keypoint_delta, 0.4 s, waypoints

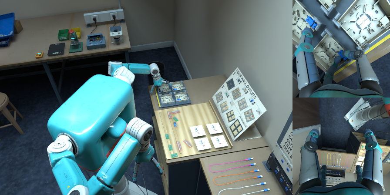R -64 856 517, 0 100 0, 47 0 88, 126, tips 0 -73 123, 72 0 123, 0 72 123, -72 0 123. L 34 1306 1445, 23 97 2, 15 -2 -99, 7, tips 0 12 121, 83 0 118, 0 -9 122, -84 0 117. Base. Camera 2170, -5 69 72, 100 7 0

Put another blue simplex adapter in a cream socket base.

R500500500 L500500500503499485498500516t500512502i510500493m500495500r493500496 B500500500
